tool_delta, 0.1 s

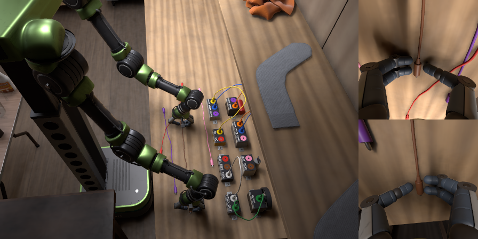R 45 1284 398, 3 100 -5, 100 -2 7, 19, tips 0 -18 128, 12 18 131, -12 18 130. L 10 1284 851, 5 100 5, -100 5 -6, 19, tips 0 17 128, 12 -18 131, -12 -18 130. Base. Camera 1284, 0 82 57, 100 0 0

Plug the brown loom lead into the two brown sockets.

R501500504500500500497t500502501i500496500m500496500 L500499504500500500498t500499502i500504500m500504500 B500500500
